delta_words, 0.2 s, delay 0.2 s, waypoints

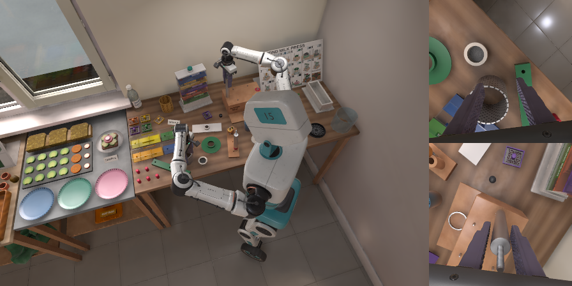R 20 1161 1200, 0 100 0, -54 0 84, 36. L -218 1262 730, 0 100 0, -37 0 -93, 57. Base. Camera 1391, -5 84 54, 100 5 0

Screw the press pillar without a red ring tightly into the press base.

R near 1 ccw 49 L right 0 tipaway 0 B500500500
